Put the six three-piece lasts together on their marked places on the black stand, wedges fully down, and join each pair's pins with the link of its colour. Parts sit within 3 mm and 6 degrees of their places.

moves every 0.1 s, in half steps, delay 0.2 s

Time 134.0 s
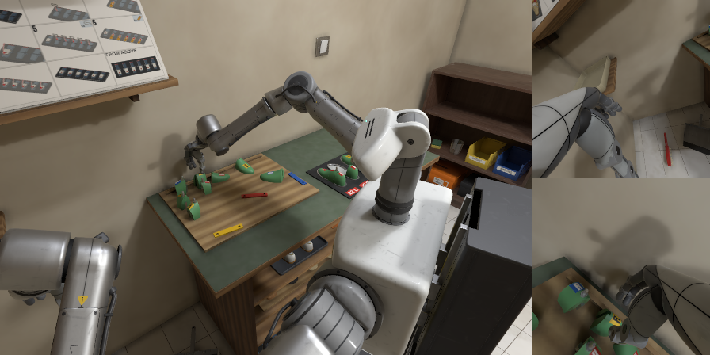C534 R424668518500600500429500570044t514520634i525581635m507581635r489543572e526584492 L401631338500600500584500446104t509510633i525388635m507387635r489387631e447632256

hold
R502510500
R504532500
R504546500
R504546500
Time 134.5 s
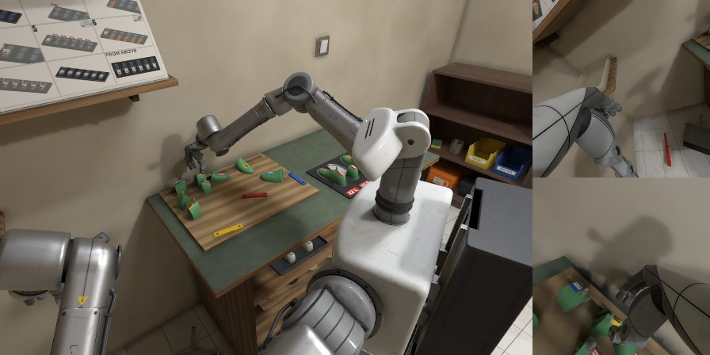C534 R424670518501600500429500570044t514520634i525581635m507581635r489543572e526585493 L401631338500600500584500446104t509510633i525388635m507387635r489387631e447632256

R502536500
R502528500
R502518500
hold
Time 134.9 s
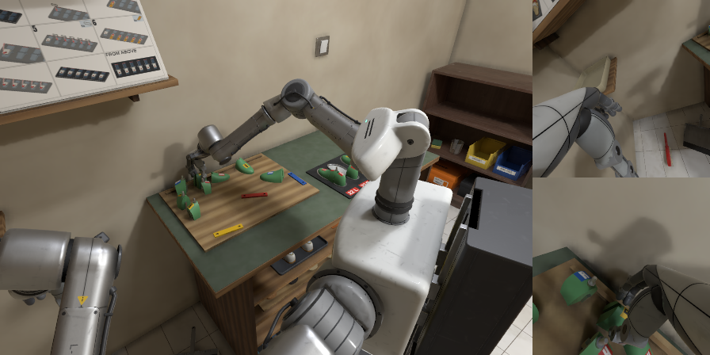C534 R424679518501600500429501570044t514520634i525581635m507581635r489543572e525590494 L401631338500600500584500446104t509510633i525388635m507387635r489387631e447632256

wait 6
Rt500503500i500497500m500497500
Rt501504500i500496500m500495500
Ri500496500
Rt500503500i500496500m500495500
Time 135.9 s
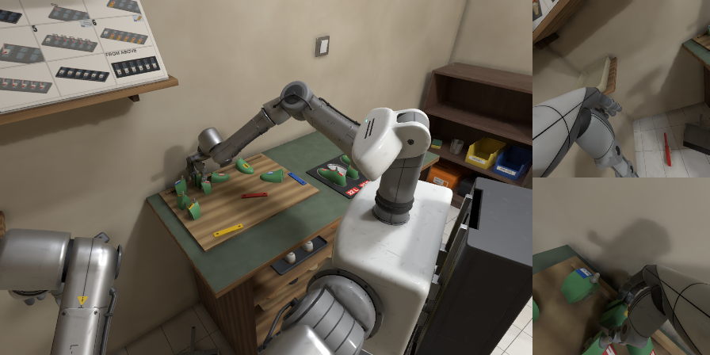C534 R424681517501600500429500570043t514521634i525581635m507580635r489543572e524592494 L401631338500600500584500446104t509510633i525388635m507387635r489387631e447632256

Rt500503500i500496500m500495500
Ri500496500m500495500
Rt500498500i500496500m499500500
Rt500503500i500499500m500498500
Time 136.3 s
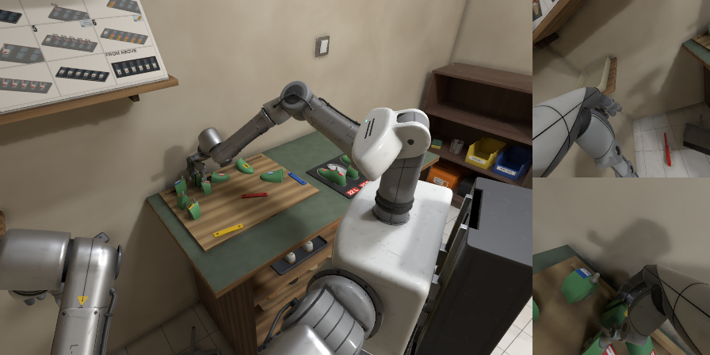C534 R424681517501600500429500570034t514524634i525575635m507574635r489543572e524592494 L401631338500600500584500446104t509510633i525388635m507387635r489387631e447632256

Rt501514498i499495499m500494498r500501497
R502500500t502524494i499491497m500489496r500500497
R502488500t502526493i499489497m499488495r500500497e496496494
R504468500500502502500t502526493i499487497m499486495r500500497e499480492
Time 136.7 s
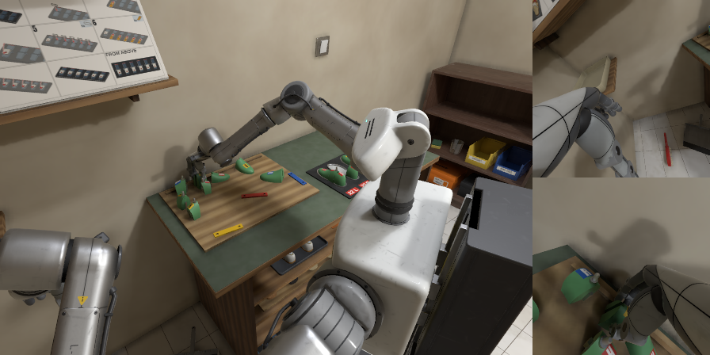C534 R424680517501600500429500570032t514525634i525573635m507572636r489543571e524592494 L401631338500600500584500446104t509510633i525388635m507387635r489387631e447632256

R522438502500506502500t502525493r500500497
R555410510500514500500t502525492r500500497
R595408517500522500500t502525492r500500497
R626426523500530500500t502525492r500501497e603454537
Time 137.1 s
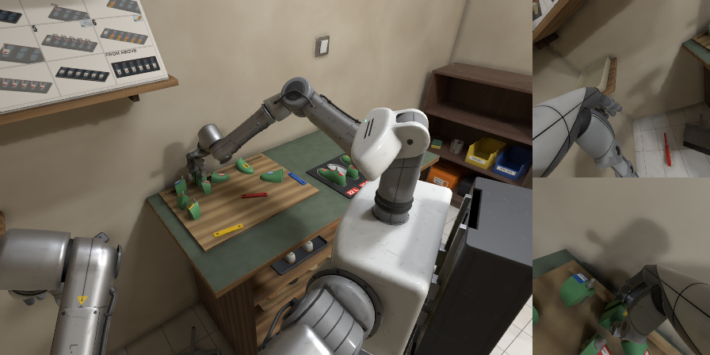C534 R425675518500600500430500571029t515527634i526573635m507572635r489544567e526587494 L400631338500600500584500446104t509510633i525388635m507387635r489387631e447632256

R644452530498536498500t502525492r500501497e613468538
R651470531498538498500t502525492r500501497
R655482531498538496500t502525492r500501498e617496534
R654488529500538496500t502525493
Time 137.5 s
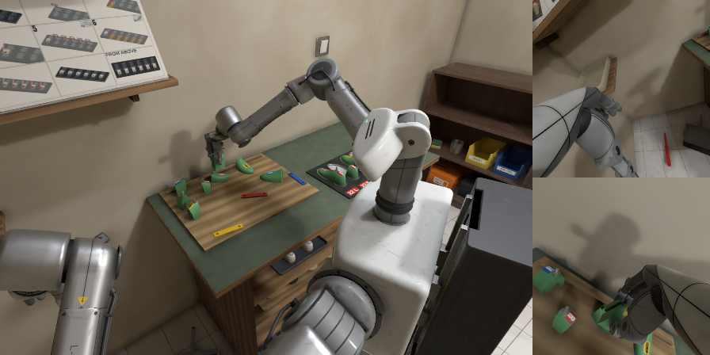C534 R448659522499600500445499584029t515527634i526573636m507572635r489544563e548576500 L401630338500600500584500446104t509510633i525388635m507387635r489387631e447632256

R657496531500540498500t502525493r500502499
R657500531498540498500t502525492e618520518
R656500529498538498500t502525492e617528512
R657500531498538496500t502526492i498488496
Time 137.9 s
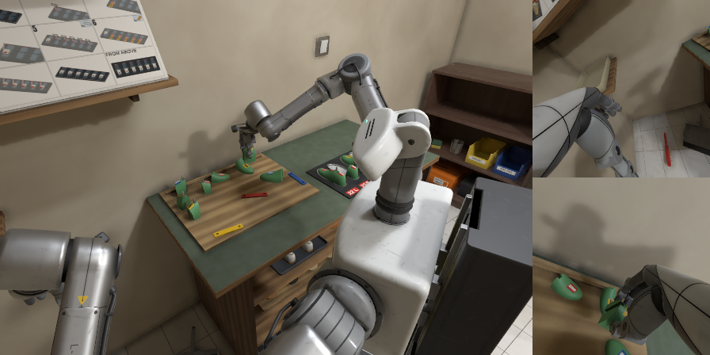C534 R479657528499600501470499595029t515526634i526572636m507572635r489546561e573576506 L401631338500600500584500446104t509510633i525388635m507387635r489387631e447632256

R657500531500540496500t502525492
R654500529500540498500t502525492
R654500529500540498500t502525493
R656500529498540498500t502525493
